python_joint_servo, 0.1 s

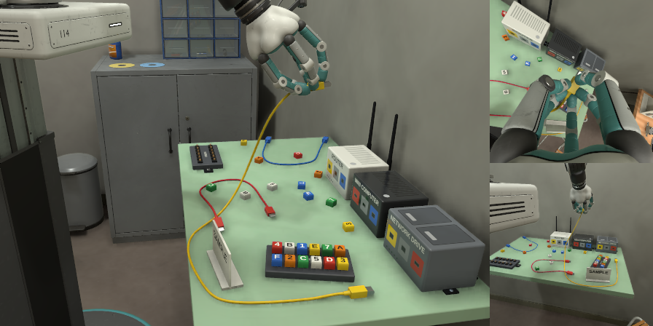R joints 2 21 132 -43 -15 137, 596 29 305, 61 16 -78, 2 -98 -18, 13, tips 0 -14 146, 22 -8 147, 8 12 146, -8 12 145, -14 -5 145. Torso joints 861. Base. Camera 658 -753 472, -20 90 -39, 97 23 1
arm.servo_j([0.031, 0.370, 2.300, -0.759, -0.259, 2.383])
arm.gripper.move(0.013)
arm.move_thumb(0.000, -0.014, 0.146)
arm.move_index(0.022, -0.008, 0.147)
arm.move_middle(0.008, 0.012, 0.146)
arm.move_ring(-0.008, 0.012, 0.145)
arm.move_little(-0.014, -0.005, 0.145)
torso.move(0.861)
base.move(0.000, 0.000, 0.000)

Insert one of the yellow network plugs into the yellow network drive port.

arm.servo_j([0.091, 0.444, 2.208, -0.758, -0.296, 2.341])
arm.gripper.move(0.000)
arm.move_thumb(0.000, -0.006, 0.142)
arm.move_index(0.009, -0.003, 0.141)
arm.move_middle(0.002, 0.003, 0.140)
arm.move_ring(-0.002, 0.002, 0.139)
arm.move_little(-0.004, -0.001, 0.140)
